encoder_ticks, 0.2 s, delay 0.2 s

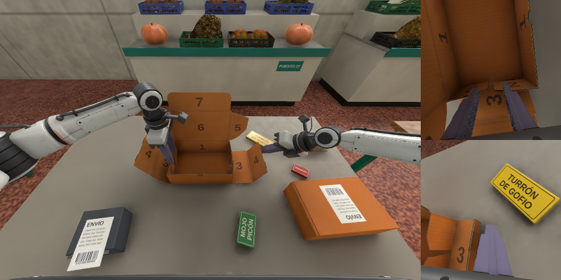R joints 82 59 -110 95 103 -25 31, 546 -218 46, 40 50 -77, -1 -83 -55, 0. L joints 71 34 -75 91 76 -91 -36, 493 152 86, 0 -5 -100, -100 1 0, 43. Torso joints 388. Base. Head 0 48. Camera 145 -1 556, 67 0 -74, 0 -100 0
2979,2717,791,3125,3217,1760,2401,0,2854,2432,1190,3079,2911,1008,1635,43,388,0,0,2048,2048,2593

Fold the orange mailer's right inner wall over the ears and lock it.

2994,2682,771,3136,3153,1779,2494,40,2838,2425,1177,3054,2904,1021,1622,45,387,0,0,2048,2049,2593
